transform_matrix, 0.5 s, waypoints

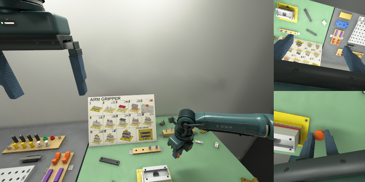R 423 -234 113, 1 0 -100, 41 -91 0, 22. L 325 136 511, 0 0 -100, 0 100 0, 110. Base. Head -6 26. Camera 120 -10 600, 89 -10 -44, -11 -99 0
right matrix: 0.910 0.414 0.008 0.423 0.414 -0.910 -0.001 -0.234 0.007 0.004 -1.000 0.113; gripper: 0.022
left matrix: -1.000 0.000 -0.001 0.325 0.000 1.000 -0.001 0.136 0.001 -0.001 -1.000 0.511; gripper: 0.110
base: 0.000 0.000 0.000
head: -0.108 0.460

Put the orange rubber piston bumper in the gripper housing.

right matrix: 1.000 0.026 0.002 0.372 0.026 -1.000 -0.005 -0.128 0.002 0.005 -1.000 0.123; gripper: 0.000
left matrix: -1.000 0.000 0.000 0.325 0.000 1.000 -0.002 0.137 0.000 -0.002 -1.000 0.511
